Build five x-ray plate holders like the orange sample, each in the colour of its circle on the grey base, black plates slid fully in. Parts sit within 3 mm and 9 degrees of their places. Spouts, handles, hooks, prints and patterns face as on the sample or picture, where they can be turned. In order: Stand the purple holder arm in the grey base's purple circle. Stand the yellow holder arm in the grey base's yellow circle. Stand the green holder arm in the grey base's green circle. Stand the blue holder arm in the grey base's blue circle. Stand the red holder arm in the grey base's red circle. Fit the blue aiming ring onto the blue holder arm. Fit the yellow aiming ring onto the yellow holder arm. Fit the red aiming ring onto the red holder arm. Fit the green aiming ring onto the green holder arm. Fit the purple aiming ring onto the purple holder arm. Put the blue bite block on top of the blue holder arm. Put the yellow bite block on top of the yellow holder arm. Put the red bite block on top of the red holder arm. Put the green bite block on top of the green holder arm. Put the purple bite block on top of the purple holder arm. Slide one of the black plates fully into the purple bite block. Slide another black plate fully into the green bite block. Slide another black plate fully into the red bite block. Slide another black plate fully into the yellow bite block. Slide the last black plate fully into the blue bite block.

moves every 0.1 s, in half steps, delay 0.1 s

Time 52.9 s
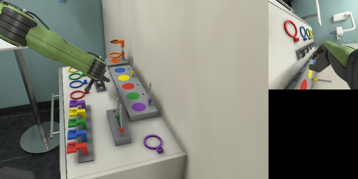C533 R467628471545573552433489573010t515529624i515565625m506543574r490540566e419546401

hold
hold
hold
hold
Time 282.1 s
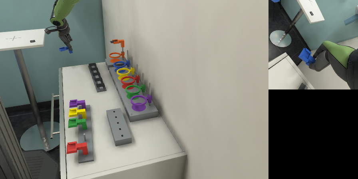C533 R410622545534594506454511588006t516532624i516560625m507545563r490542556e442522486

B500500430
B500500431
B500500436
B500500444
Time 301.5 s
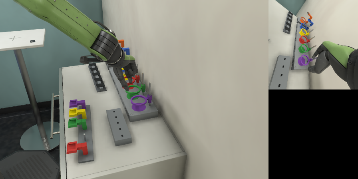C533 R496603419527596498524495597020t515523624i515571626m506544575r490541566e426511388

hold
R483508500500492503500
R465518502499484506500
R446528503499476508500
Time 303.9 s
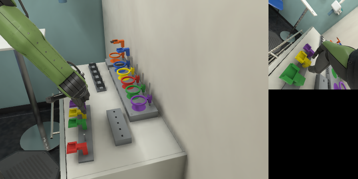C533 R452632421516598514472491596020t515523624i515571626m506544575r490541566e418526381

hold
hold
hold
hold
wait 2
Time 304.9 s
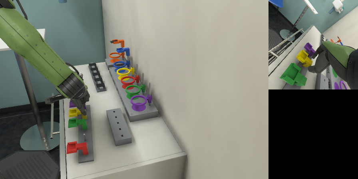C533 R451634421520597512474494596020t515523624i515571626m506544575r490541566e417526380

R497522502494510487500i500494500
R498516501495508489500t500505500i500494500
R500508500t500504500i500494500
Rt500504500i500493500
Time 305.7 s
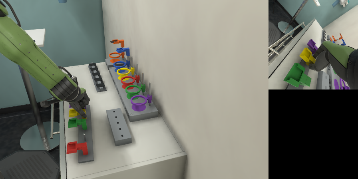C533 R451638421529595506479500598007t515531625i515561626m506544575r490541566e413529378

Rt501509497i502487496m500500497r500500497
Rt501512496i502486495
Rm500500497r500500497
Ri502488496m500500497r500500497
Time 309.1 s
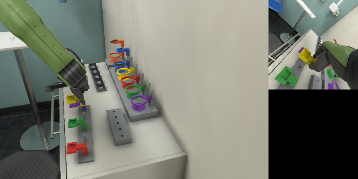C533 R452622420514598514472490596006t515531624i516559626m506545563r490543556e419515382

B500500519
B500500535
R501500504 B500500548
B500500559
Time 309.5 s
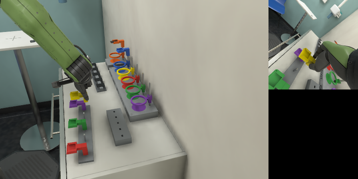C533 R454622430513598516465490593006t515531624i516559626m506545563r490543556e423515387

B500500567
R500498503 B500500572
B500500572
B500500569
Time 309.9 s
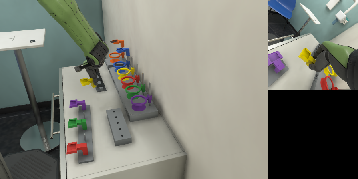C533 R458621459510598518447490584006t515531624i516559626m506545563r490543556e435515409

B500500564
B500500557
R499500498 B500500545
B500500532
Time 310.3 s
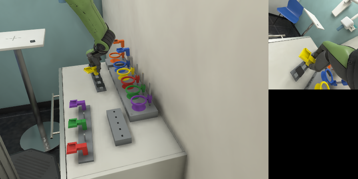C533 R455621485506598519432490573006t515531624i516559626m506545563r490543556e443515433

R500500497 B500500517
R501500494
hold
hold
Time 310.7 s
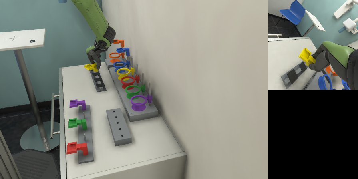C533 R454622490506598520429490570006t515531624i516559626m506545563r490543556e444515441

hold
hold
R522490507497504500500
R548478510496510501500
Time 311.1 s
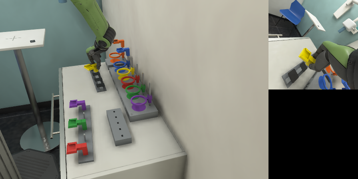C533 R455621490506598519430490570006t515531624i516559626m506545563r490543556e444515440

R571468514493516500500
R586460518493520497500
R591456519495524496500
R590454518497526495500
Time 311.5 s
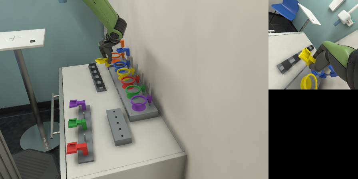C533 R474613494509599513441495581006t515531624i516559626m506545563r490543556e446512446

R589454516500530493500
R589456516502532489500
R582464513504530485500t502512497i502489497
R570476510506526484500
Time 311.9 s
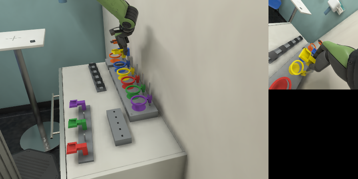C533 R493603497519598511460497592006t516531624i516559626m506545563r490543556e446511448

R539496504506520488500
R513512501506512491500
R502514499504506495500
hold
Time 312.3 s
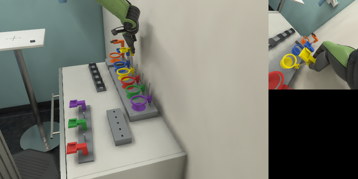C533 R499604497526596512470496595005t516532624i516559626m506545563r490543556e446513446

hold
R498500501
hold
hold
hold
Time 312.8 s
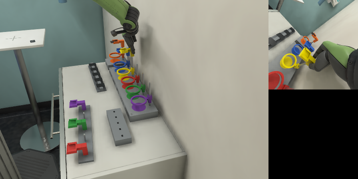C533 R499604498527596513470496595005t516532624i516559626m506545563r490543556e446514445

R498502501
R498504501
hold
hold
R500498500
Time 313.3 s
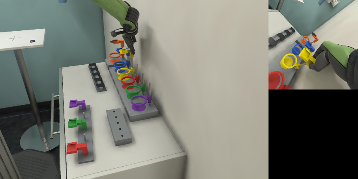C533 R499605498526596512470496595005t516532624i516559626m506545563r490543556e445514445

hold
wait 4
Rt501516494i503482493
R500500500499502498500t501518494i503481492
R500504500t501519494i503480492
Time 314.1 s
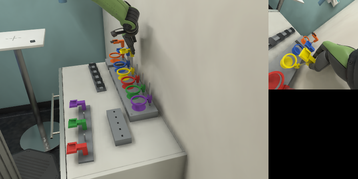C533 R499605498527596512470496595005t516532624i517559626m506545563r490543556e446514445

R498506501499502498500
R498506501499502498500t502519494
R498506501499504498500
R499508498499504498500t504519494
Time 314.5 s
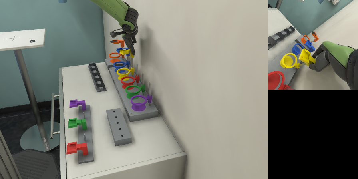C533 R499606498528595511472497596005t514532624i518559626m506545563r490543556e445514445

R499508498
R499506498499502498500
R499506498
hold
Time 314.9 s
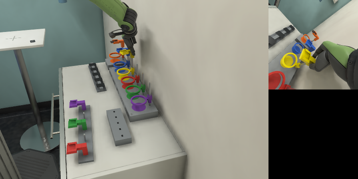C533 R499606498529595510473498596005t514532624i518559626m506545563r490543556e445514445

Rt505519494
hold
hold
R499508498t506519494
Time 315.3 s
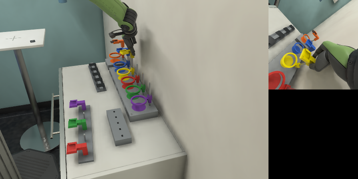C533 R499607498529595510474498596005t515532624i518559626m506545563r490543556e445514445

R499516498e498514497
R499524498e498520497
R499520498e498518497
hold
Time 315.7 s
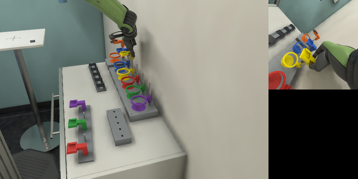C533 R499609498530595510474498596005t515532624i518559626m506545563r490543556e445516445

hold
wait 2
Rt506519494i501481493
hold
hold
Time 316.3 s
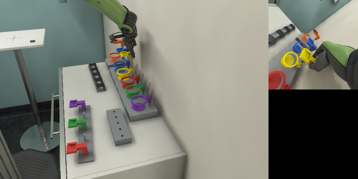C533 R499609498530595510474498596005t516532624i517559626m506545563r490543556e445517445

R496510498
R496522498e498520497
R499536498e499534498
R500540497e499536498
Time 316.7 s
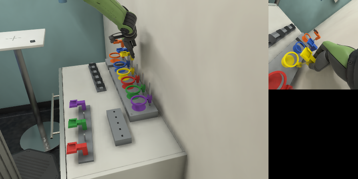C533 R499610498530595510473498596005t517532624i516559626m506545563r490543556e445518445

R499528498e498522497
hold
hold
hold
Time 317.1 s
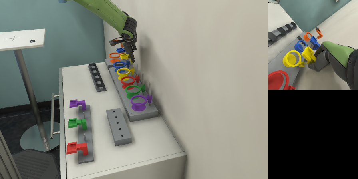C533 R499615498530595510473498596005t518532624i516559626m506545563r490543556e446523445

Rt502519493
hold
hold
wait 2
R498504497502492499500
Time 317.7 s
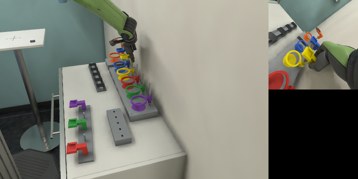C533 R499615498530595510473498596005t517532624i516559626m506545563r490543556e445523445

R500500497504486495500t502514496i503485495
R500500497502490496500t501505499i501495499
R499500498500496497500t499499500i500501500
Rt499498500i499502500
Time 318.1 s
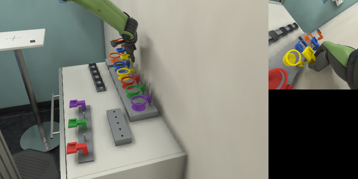C533 R499615498531594513467497594005t518532624i516560626m506545563r490543556e445524444

R497502500500498500500t499497500i499503500
Rt499496500i499503500
Rt499493500i500508499m500500502r500498504
Rt498496500m500499507r500499505
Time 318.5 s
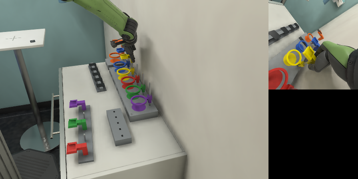C533 R499615498531594514466498594010t517528624i515563626m506545563r490543556e445524444

Rt498499500i500504499m500499505r500499505
Rm500498505r500499505
Rm500499504r500499505
R500496500t500498500i500502500
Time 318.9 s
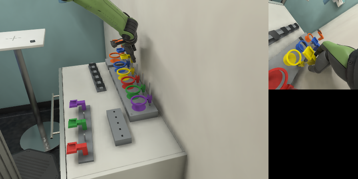C533 R499615498532594514466498594016t515525624i515569625m506543569r490541563e445524444

R500488500499496506500m500500502
R500478500499492508500i500501500m500501502
R500468500500492510500
R501458502501492512500
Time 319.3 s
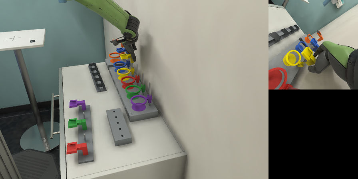C533 R499613498528595514463497593019t515523624i515571625m506542573r490540566e446523446

R500450500503490515500m500501501
R499452498503492515500
R499458498502494513500
R498472497501496509500
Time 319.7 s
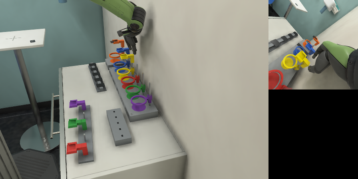C533 R499603498518597517458492590019t515523624i515571625m506544574r490540566e447519449

R499486498501498504500
hold
hold
hold
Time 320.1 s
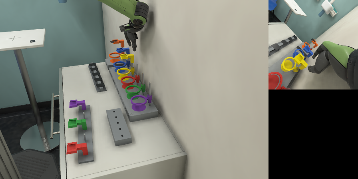C533 R498599497513598518457489590019t515523624i515571625m506544574r490540566e447518450

B500500497
B500500486
B500500470
R499500496 B500500454
R500500493 B500500443
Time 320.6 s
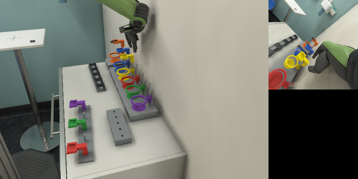C533 R500599490514598517461490591019t515523624i515571625m506544574r490540566e446518444

B500500435
R500500497 B500500430
B500500429
B500500431
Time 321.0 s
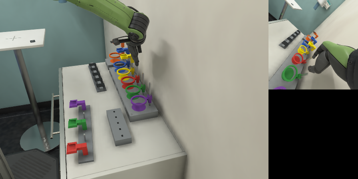C533 R502599454517598514479490597019t515523624i515571625m506544574r490540566e441519420

B500500438
B500500447
R500500503 B500500460
R501500504 B500500474
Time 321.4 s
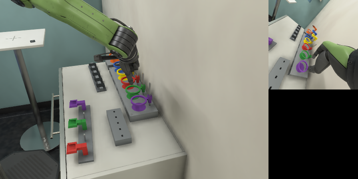C533 R498599419519597511498489599019t515523624i515571625m506544574r490540566e431519397

R502500506
R502498506
hold
R500500503
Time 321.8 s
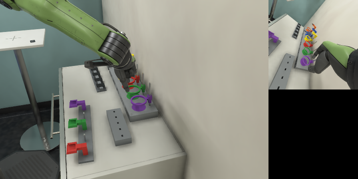C533 R496599411520597510502489599019t515523624i515571625m506544574r490540566e428518392

hold
hold
hold
hold
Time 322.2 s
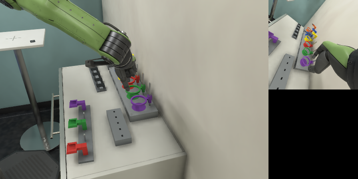C533 R496599412520598510502489599019t515523624i515571625m506544574r490540566e429518393

R485512486500494500500
R467526467500490497500
R452538448501486494500
R441544436501484494500
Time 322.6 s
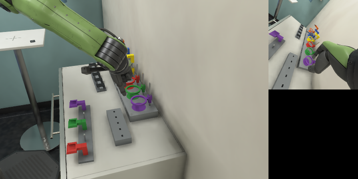C533 R492603407521597511497489599019t515523624i515571625m506544574r490540566e427520391

R436548432500484493500
R434548434500484490500
R433548432501486487500
R433550432500488486500
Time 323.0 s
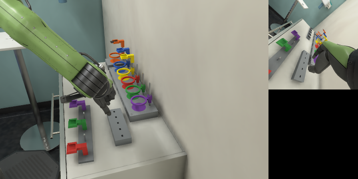C533 R478613393526595515484489598019t515523624i515571625m506544574r490540566e420527385

R433550435499490484500
R437546437497492482500
R446538447497494485500
R458530461496498488500
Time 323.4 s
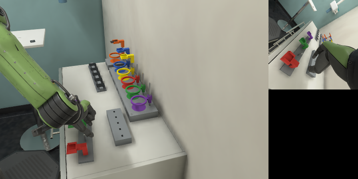C533 R464623379537592516476493597019t515523624i515571625m506544574r490540566e410535378

R478516479
hold
hold
hold
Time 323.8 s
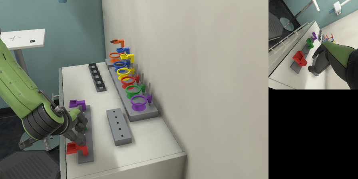C533 R460626375540590515476495597019t515523624i515571625m506544574r490540566e406538376

hold
hold
hold
R501498502500498500500
hold
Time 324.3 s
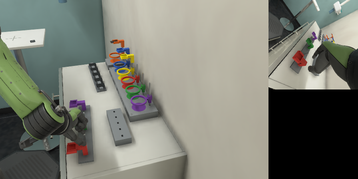C533 R461626375540590515476495597019t515523624i515571625m506544574r490540566e406537376

R500500500
hold
hold
R498510501e500510500
R500524500e500524500
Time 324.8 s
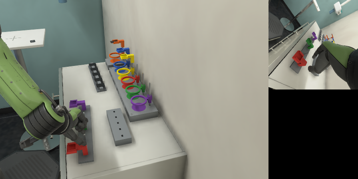C533 R461626375540590515475495597019t515523624i515571625m506544574r490540566e406537376

R500532500e500532500
R502528499e500528500
hold
hold
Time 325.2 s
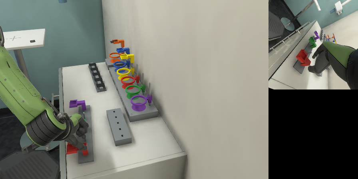C533 R461632375540590515475495597019t515523624i515571625m506544574r490540566e406543376

hold
hold
hold
hold
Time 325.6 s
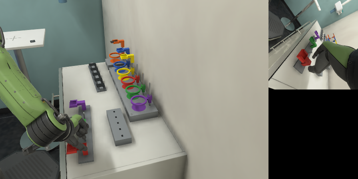C533 R461632375540590515475495597019t515523624i515571625m506544574r490540566e406544376

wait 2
R498506501499502498500
R498512501496504498500
R498520501495504496500
R498524501495504496500t500503500i500496500
